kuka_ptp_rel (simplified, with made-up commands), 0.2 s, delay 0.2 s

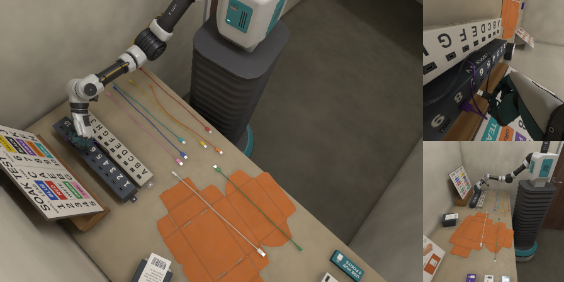R joints 34 16 63 54 -55 -123, 675 -302 938, 80 -17 -58, 13 98 -12, 0, tips 17 38 106, 19 52 108, 7 44 65, -10 43 57, -21 41 52. Torso joints 458. Base. Camera 824 277 2041, -39 -13 -91, -54 84 11

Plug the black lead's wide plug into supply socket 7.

PTP_REL {A1 -0.17, A2 0.05, A3 0.47, A4 -0.12, A5 -0.17, A6 0.32}
